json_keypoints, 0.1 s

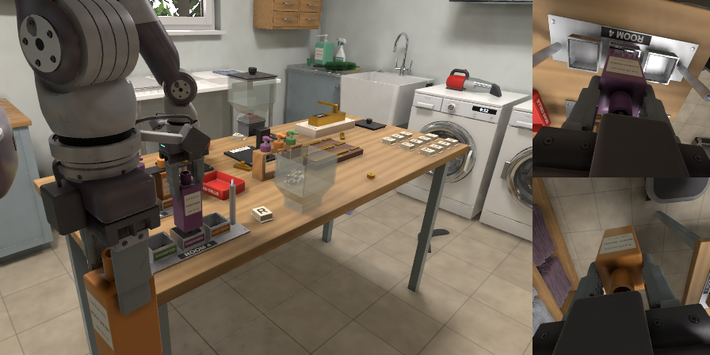R 167 -398 272, 0 0 -100, -9 100 0, 50. L 458 -27 153, 1 -1 -100, -100 0 -1, 50. Base. Camera 68 -714 521, 62 67 -40, 75 -67 3
{"right": {"points": [166.2, -398.1, 392.3, 170.1, -432.2, 272.2, 163.6, -363.0, 272.4]}, "left": {"points": [457.1, -26.0, 273.2, 423.1, -26.6, 153.0, 492.6, -26.5, 153.4]}, "base": [0.0, 0.0, 0.000]}

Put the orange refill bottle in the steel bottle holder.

{"right": {"points": [166.4, -397.9, 392.5, 170.0, -429.3, 272.4, 163.9, -365.6, 272.6]}, "left": {"points": [455.3, -23.2, 268.2, 424.2, -23.9, 148.0, 488.2, -23.7, 148.5]}, "base": [-0.1, 0.0, 0.000]}
